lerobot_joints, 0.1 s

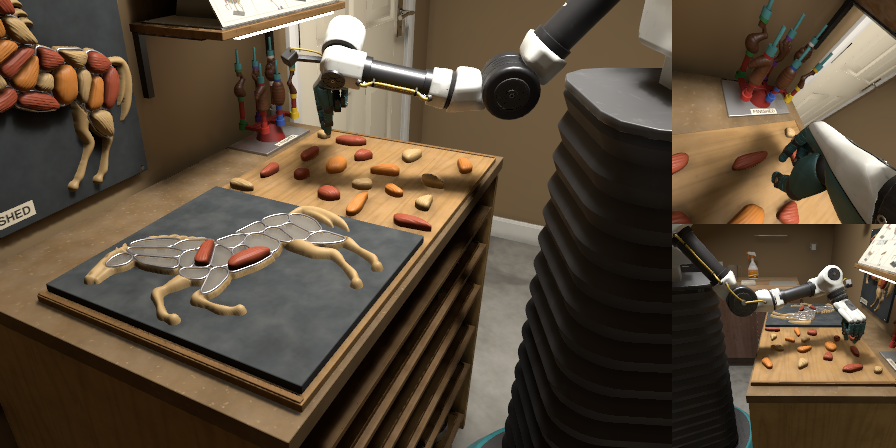R joints 30 7 71 -28 -86 66, 546 -389 81, 0 0 -100, 33 -94 0, 7, tips 15 31 125, 16 63 126, 6 44 74, -10 40 66, -22 39 59. Torso joints 443. Base. Camera 410 773 471, 9 -88 -47, -100 -9 -1
{"j1.pos": 30.3, "j2.pos": 7.0, "j3.pos": 70.8, "j4.pos": -28.0, "j5.pos": -86.3, "j6.pos": 65.9, "grip.pos": 7, "thumb_x.pos": 15.1, "thumb_y.pos": 31.3, "thumb_z.pos": 124.5, "index_x.pos": 15.7, "index_y.pos": 62.8, "index_z.pos": 125.6, "middle_x.pos": 6.4, "middle_y.pos": 43.5, "middle_z.pos": 74.1, "ring_x.pos": -9.7, "ring_y.pos": 40.1, "ring_z.pos": 65.7, "little_x.pos": -21.6, "little_y.pos": 39.3, "little_z.pos": 59.1, "t1.pos": 443.0, "forward.pos": 0.0, "left.pos": 0.0, "turn_left.pos": 0.0}

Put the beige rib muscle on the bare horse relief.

{"j1.pos": 30.4, "j2.pos": 6.7, "j3.pos": 70.7, "j4.pos": -28.6, "j5.pos": -86.4, "j6.pos": 65.9, "grip.pos": 7, "thumb_x.pos": 15.2, "thumb_y.pos": 31.1, "thumb_z.pos": 124.6, "index_x.pos": 15.6, "index_y.pos": 62.8, "index_z.pos": 125.6, "middle_x.pos": 6.3, "middle_y.pos": 43.5, "middle_z.pos": 74.2, "ring_x.pos": -9.7, "ring_y.pos": 40.1, "ring_z.pos": 65.8, "little_x.pos": -21.4, "little_y.pos": 39.3, "little_z.pos": 59.1, "t1.pos": 443.0, "forward.pos": 0.0, "left.pos": -19.3, "turn_left.pos": -2.7}
